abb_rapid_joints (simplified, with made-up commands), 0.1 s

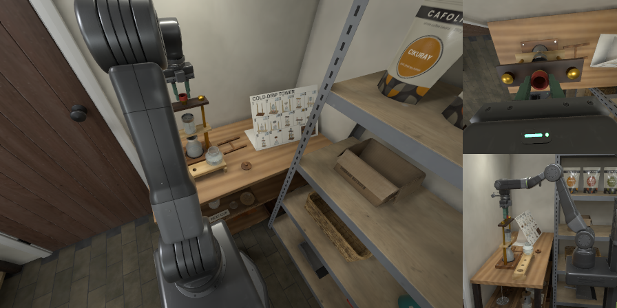R joints 8 34 60 0 86 -8, 603 -146 1083, 0 0 -100, -1 -100 0, 35. Torso joints 417. Base. Camera -96 -35 1458, 62 -29 -73, -43 -90 0
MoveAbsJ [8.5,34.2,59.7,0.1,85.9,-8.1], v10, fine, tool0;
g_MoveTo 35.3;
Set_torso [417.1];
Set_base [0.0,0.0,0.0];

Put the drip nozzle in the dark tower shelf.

MoveAbsJ [8.4,34.5,61.7,0.1,83.4,-8.1], v150, fine, tool0;
g_MoveTo 0.0;
Set_base [0.0,0.2,0.0];
